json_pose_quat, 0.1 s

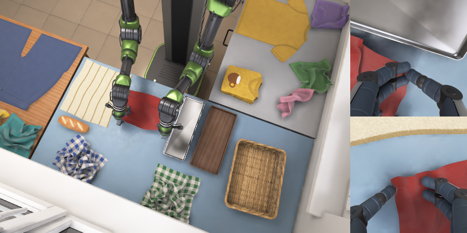R 605 -91 17, 0 0 -100, -100 0 0, 41, tips 0 -30 145, 12 28 146, -12 29 146. L 607 158 89, 0 -6 -100, 98 21 -1, 0, tips 0 5 142, 12 -6 144, -12 -5 144. Base. Camera 784 273 1268, -22 -7 -97, -36 93 1
{"right": {"position": [0.605, -0.091, 0.017], "rotation": [0.001, -0.707, 0.708, -0.001], "gripper": 0.041, "thumb": [0.000, -0.030, 0.145], "index": [0.012, 0.028, 0.146], "middle": [-0.012, 0.029, 0.146]}, "left": {"position": [0.607, 0.158, 0.089], "rotation": [0.021, 0.627, 0.778, -0.024], "gripper": 0.000, "thumb": [0.000, 0.005, 0.142], "index": [0.012, -0.006, 0.144], "middle": [-0.012, -0.005, 0.144]}, "base": [0.000, 0.000, 0.000]}

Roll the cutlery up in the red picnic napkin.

{"right": {"position": [0.603, -0.091, 0.013], "rotation": [-0.001, -0.706, 0.708, 0.000], "gripper": 0.029, "thumb": [0.000, -0.020, 0.143], "index": [0.012, 0.021, 0.145], "middle": [-0.012, 0.021, 0.145]}, "left": {"position": [0.608, 0.158, 0.088], "thumb": [0.000, -0.002, 0.138], "index": [0.012, -0.001, 0.141], "middle": [-0.012, 0.000, 0.142]}}
